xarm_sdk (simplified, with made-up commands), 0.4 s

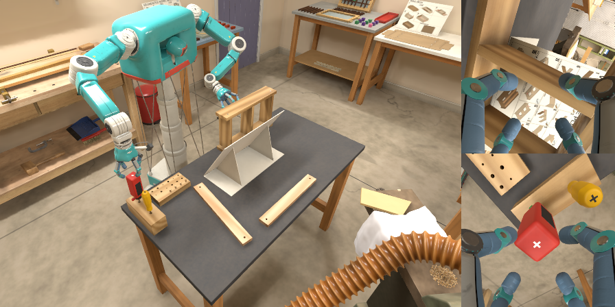R 394 -681 256, -2 -1 -100, -11 -99 1, 57, tips 0 -35 123, 35 0 123, 0 35 123, -35 0 123. L 437 73 161, 89 -22 -40, 37 85 37, 56, tips 0 35 123, 34 0 123, 0 -35 123, -35 0 123. Base. Camera 1122 -1200 1033, -37 67 -65, 87 49 1
right.set_servo_cartesian([394.4, -681.0, 255.8, 179.2, 0.9, -6.4])
right.set_gripper_position(386)
right.move_thumb(0.0, -35.2, 122.6)
right.move_index(35.1, 0.0, 122.6)
right.move_middle(0.0, 35.5, 122.7)
right.move_ring(-35.3, 0.0, 122.7)
left.set_servo_cartesian([436.7, 73.2, 161.1, 136.9, 56.7, 118.2])
left.set_gripper_position(380)
left.move_thumb(0.0, 35.1, 123.2)
left.move_index(34.4, 0.0, 123.4)
left.move_middle(0.0, -34.7, 122.9)
left.move_ring(-34.6, 0.0, 123.3)
base.move(0.0, 0.0, 0.0)

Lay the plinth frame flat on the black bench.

right.set_servo_cartesian([394.4, -680.9, 254.6, 179.3, 1.0, -6.4])
right.move_thumb(0.0, -34.9, 122.7)
right.move_index(35.5, 0.0, 122.7)
right.move_middle(0.0, 36.5, 122.9)
right.move_ring(-35.7, 0.0, 123.1)
left.set_servo_cartesian([452.5, 61.2, 127.1, 96.1, 48.6, 79.7])
left.set_gripper_position(382)
left.move_thumb(0.0, 35.2, 122.7)
left.move_index(34.7, 0.0, 123.4)
left.move_middle(0.0, -34.9, 123.2)
left.move_ring(-34.9, 0.0, 123.4)
